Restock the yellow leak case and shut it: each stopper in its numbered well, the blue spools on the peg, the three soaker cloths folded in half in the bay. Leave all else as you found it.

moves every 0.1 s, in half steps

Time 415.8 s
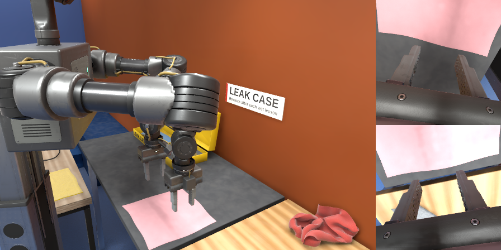C520 R495629423500600500586500552050e500530370 L468629467500600500415500448050e485536520

hold
R500516500 L500516500
R500536500 L500536500
R498560500 L500560500
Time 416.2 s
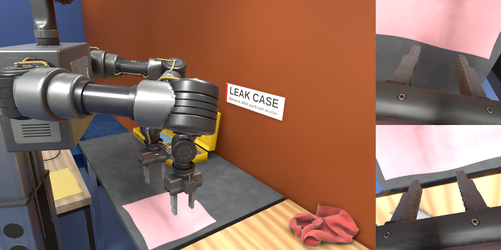C520 R495632423500600500585501552050e500533371 L468632467500600500415500448050e485538520

R500574500 L500574502
R498580500 L500580502
R500572500 L500572500
R500558502 L498558500
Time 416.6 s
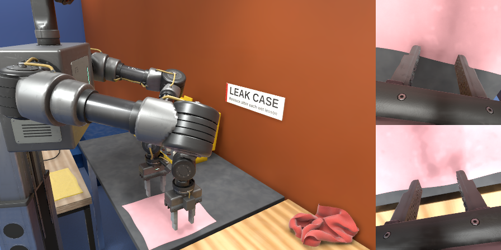C520 R495648423499600500585501552050e499544372 L468648467500600500415500448050e483550519

R500544500 L498544500
R498528500e498516504 L500528502e496516496
R500516500e500504504 L500516500
R500506502 L500506500
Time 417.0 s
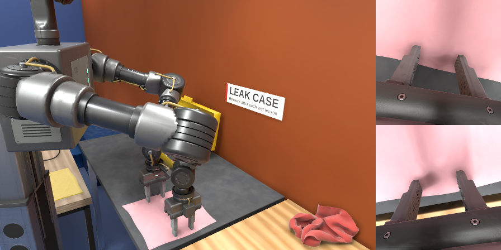C520 R495653423500600500585500552050e499548373 L468653467500600500415500448050e482554519

hold
hold
R500504502502500500497 L500504500500500500497
hold
hold
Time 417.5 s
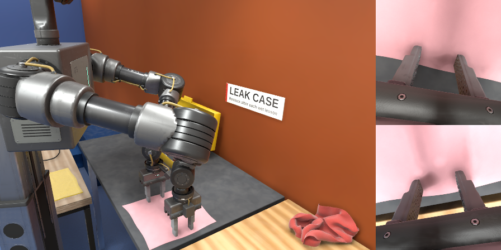C520 R495653423500600500585500552048e499548373 L468653467500600500415500448048e482555519

R500506500500500500497 L500504500500500500497
hold
R500504500500500500497 L502504500500500500497
hold
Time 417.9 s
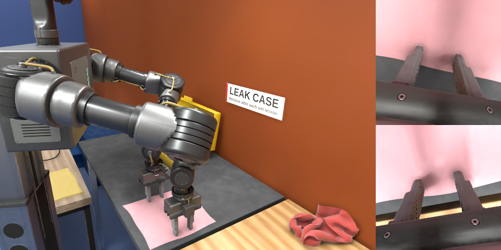C520 R495653423500600500585500552044e499548374 L467653467500600500415500448044e482555518

R500506500500500500497 L502504502500500500497
hold
R500504500502500500497 L502504502500500500497
hold
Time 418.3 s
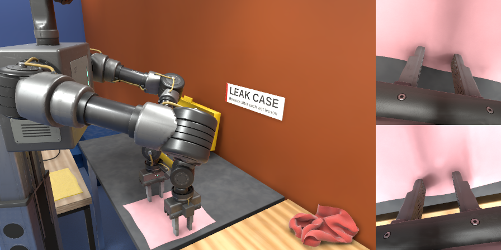C520 R495653423500600500585500552039e499548374 L468653467500600500415500448039e482555519

R502504500500500500497 L500504500500500500497
R502506502500500500500
R502506502500500500497 L500504500500500500497
hold
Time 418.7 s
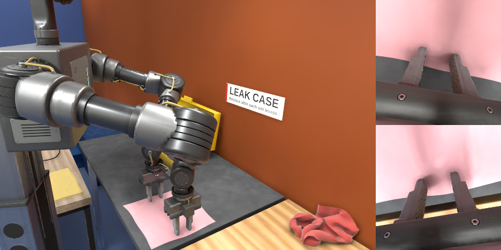C520 R495653423500600500585500552035e499548374 L468653467500600500415500448035e482555518

R500504500500500500497 L502504502500500500497
hold
R500504500502500500497 L502504502500500500497
hold
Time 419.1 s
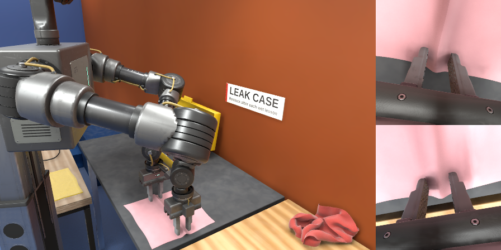C520 R495653423500600500585500552030e499548374 L468653467500600500415500448030e482555519

R502504500500500500497 L500504502500500500497
hold
R502506500500500500497 L500504502500500500497
hold
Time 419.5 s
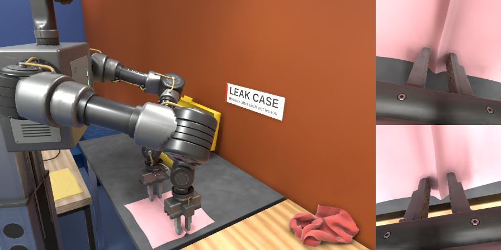C520 R495653423500600500585500552026e499548374 L468653467500600500415500448025e482555519

R500504500500500500497 L500504500500500500497
hold
R502506500500500500497 L502504502500500502497
hold
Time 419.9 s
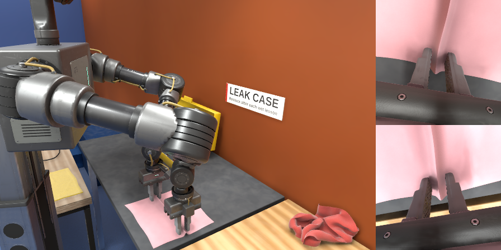C520 R495653423500600500585500552021e499548374 L468653467500600500415500448021e482555519

R500504500502500500497 L502504502502500500497
hold
R500506500500500500497 L500504500500500500497
hold
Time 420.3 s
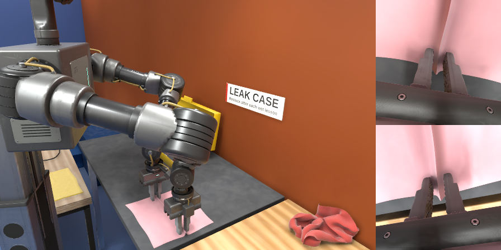C520 R495653423501600500585500552017e499548373 L468653467500600500415500448016e482555518

R502504500500500500497 L500504502500500500497
hold
R502504500502500502497 L500504502500500500497
hold
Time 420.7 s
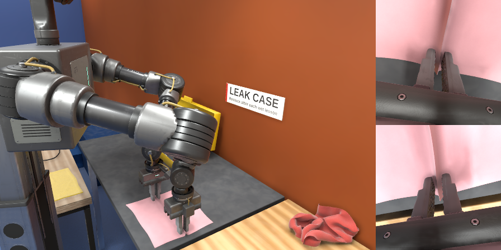C520 R495653423500600500585500553013e499548373 L468653467500600500415500448011e482555518

R500506500500502500497 L500504502500500500497
hold
R500504500500500500497 L502504502500500500497
hold
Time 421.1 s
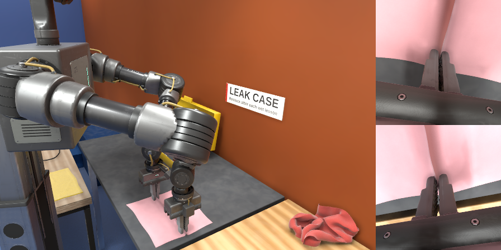C520 R495653423500600500585500552005e499548373 L468653467500600500415500448003e482555519

R500506500500500500497
hold
hold
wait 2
L500504500500500500497
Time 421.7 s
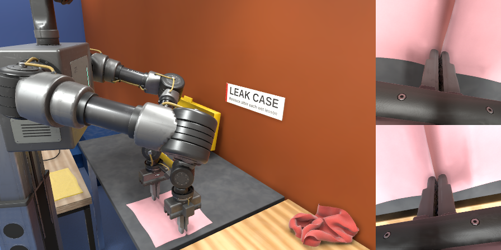C520 R495653423501600500585499552002e499548373 L468653467500600500415500448003e482555519

R500504500
L500502500
R500500500 L500500500
R500498500 L500496500
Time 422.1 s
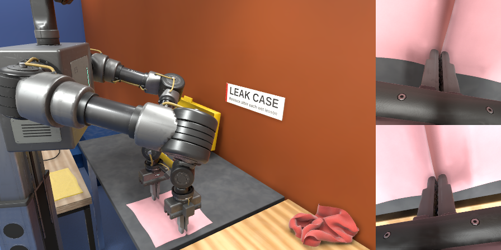C520 R495653423500600500585500552002e499548373 L468653467500600500415500448003e482555519

R500492498 L500492500
R500486498 L500486502
R500480500 L500480502
R500474500 L500474500
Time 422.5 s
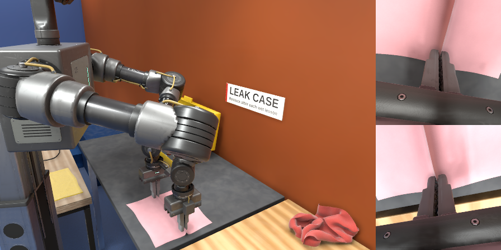C520 R495650423500600500585500552002e499547373 L468650467500600500415500448003e482553519

R500468500 L500468500
R500458500 L500460500
R500454500 L500452500
R500446500 L500446500
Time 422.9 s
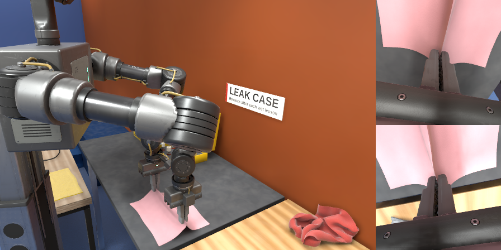C520 R495642423500600500585500552002e499541371 L468642467500600499415500448003e483548520

R498442500 L500442500e508448499
R500438500 L500438500e508436495
R500436500 L498436500e505422488
R500436500 L498436500e504426494
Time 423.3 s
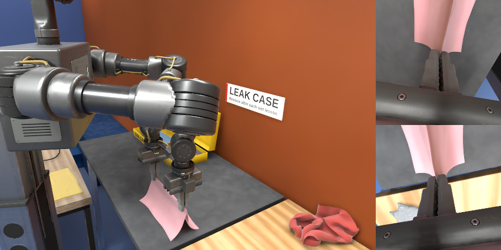C520 R495630423500600500585500552002e500533370 L468629467501600500415500448003e485535519

R500434500 L500434500
R498438500 L500438500
R500438500 L500438500
R500446500 L500446500
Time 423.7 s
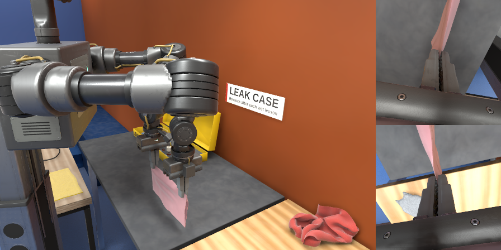C520 R495617423501600500585499552002e499523369 L468617467500600500415500448003e485524520

R500452500e494458496 L500452500
R500460500e494462498 L500460500
R500466500 L500468502e494466500
R500472502 L500474502e494464496
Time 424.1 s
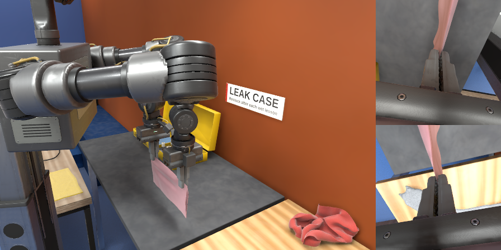C520 R495609423500600500585500552002e498516368 L468609467501600500415500448003e484517521

R500482500 L498482500e496470498
R500490500 L498488498e496480494
L500496500
hold
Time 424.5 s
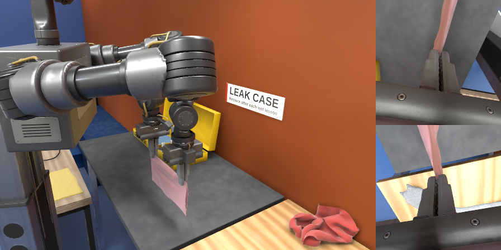C520 R495608423500600500585500552002e498514368 L468607467500600500415500448003e483512520

hold
hold
hold
hold
hold
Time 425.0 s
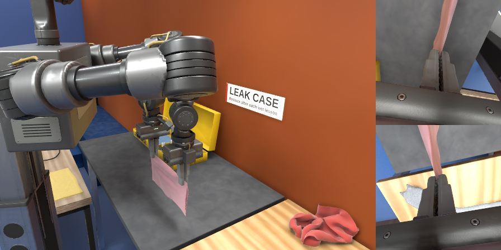C520 R495608423500600500585500552002e498514368 L468607467500600500415500448003e483512520

hold
hold
hold
B500500503
B500500510
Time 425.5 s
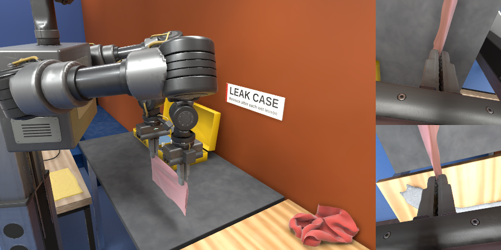C520 R495608423500600500585500552002e498514368 L468608467500600500415500448003e483512520

B500500522
B500500534
B500500545
R500498506 B500500556
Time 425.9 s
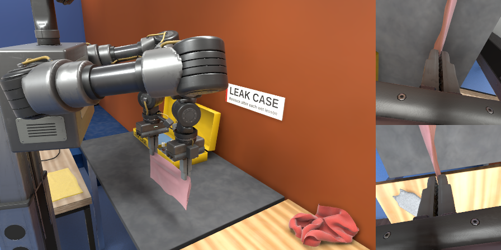C520 R497608433500600500581500559002e505514378 L466608474500600500419500441003e477512529

L498500504 B500500564
L498500504500498500500 B500500570
B500500577
B500500582
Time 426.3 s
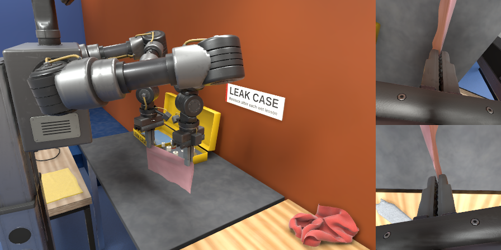C520 R499608453500600500570500572002e517514404 L462608489500600500431500428002e461512546

B500500583
R498500501500498500500 B500500585
B500500583
B500500582
